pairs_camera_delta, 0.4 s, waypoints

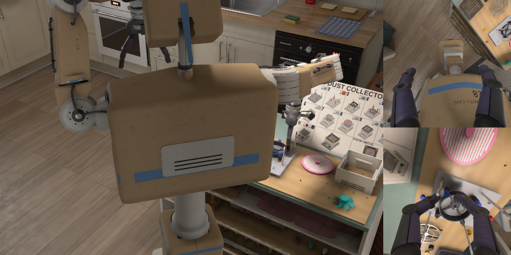R 404 49 1794, 2 83 56, -26 55 -80, 26, tips 0 -21 146, 0 21 146. L -147 -208 1356, 2 83 56, 97 -14 18, 126, tips 0 75 146, 0 -74 147. Base. Camera 1148, -2 -83 -56

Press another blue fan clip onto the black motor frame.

R: position x=-1 y=-52 z=-36 rotation rx=-0.1 ry=+0.0 rz=+0.0 grip=+1 thumb thumb_x=+0 thumb_y=+0 thumb_z=+0 index index_x=+0 index_y=+1 index_z=+0 | L: position x=+0 y=+0 z=+0 | base forward=+0 left=+0 turn_left=+0.0
